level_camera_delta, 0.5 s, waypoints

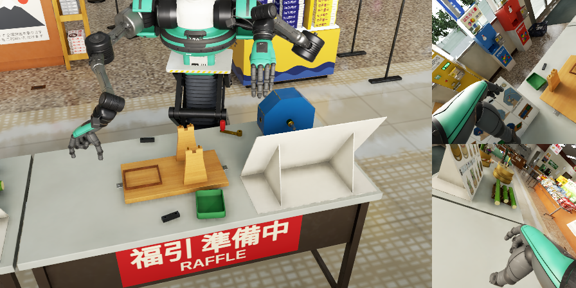R -446 845 1161, -2 99 -11, -99 -1 13, 54, tips 15 -1 124, 16 94 125, 6 43 74, -10 40 66, -21 39 59. L 118 615 1212, 0 100 0, 8 0 100, 96, tips 15 12 123, 21 -106 124, 4 -106 125, -13 -107 122, -28 -104 102. Base. Camera 951, -1 57 82, 100 1 0

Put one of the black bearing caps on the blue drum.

R499501499500500500499m500500500r500500500l500500500 L499500499 B529436641
